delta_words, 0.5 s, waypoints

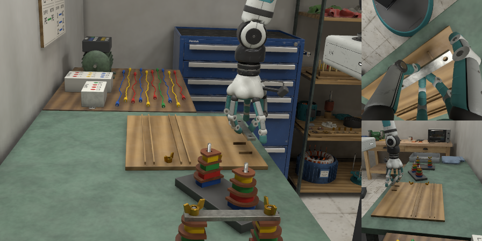R 187 377 1131, 1 100 0, -100 1 -10, 18, tips 0 -19 146, 89 -29 145, 10 14 145, -8 14 146, -89 -29 145. Base. Camera 451, 1 31 95, 100 -4 0

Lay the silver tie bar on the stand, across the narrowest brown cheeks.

R left 13 up 78 near 49 ccw 6 close 15t500516491i501500500m499488495r501488494l500500500 B500500500
